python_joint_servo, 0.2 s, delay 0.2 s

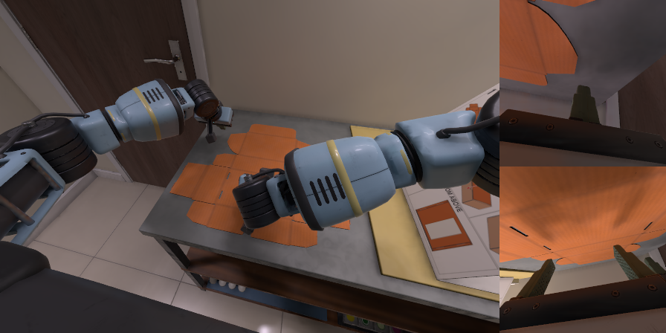R joints 131 -2 -120 105 47 -77 121, 530 44 872, 75 -1 -67, 0 100 -1, 99. L joints 108 33 -83 70 57 -60 44, 747 249 875, 59 0 -81, -1 100 0, 0. Torso joints 383. Base. Head 13 47. Camera 201 18 1285, 66 16 -73, 23 -97 0
right.servo_j([2.295, -0.028, -2.096, 1.826, 0.827, -1.340, 2.111])
right.gripper.move(0.099)
left.servo_j([1.879, 0.571, -1.446, 1.215, 0.991, -1.045, 0.765])
left.gripper.move(0.000)
torso.move(0.383)
base.move(0.000, 0.000, 0.000)
head.move(0.232, 0.821)

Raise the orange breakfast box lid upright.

right.servo_j([2.257, -0.043, -2.122, 1.801, 0.795, -1.332, 2.129])
left.servo_j([1.852, 0.562, -1.457, 1.197, 0.970, -1.009, 0.775])
torso.move(0.384)
